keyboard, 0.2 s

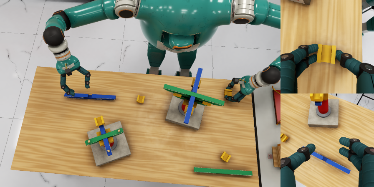R -259 956 400, 25 81 -53, -91 1 -42, 47, tips 0 -32 145, 12 31 147, -12 31 147. L 423 1147 455, -44 90 4, 11 1 99, 30, tips 0 22 144, 12 -24 146, -12 -25 146. Base. Camera 1168, -1 93 37, 100 1 0

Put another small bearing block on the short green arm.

L> r2 x15
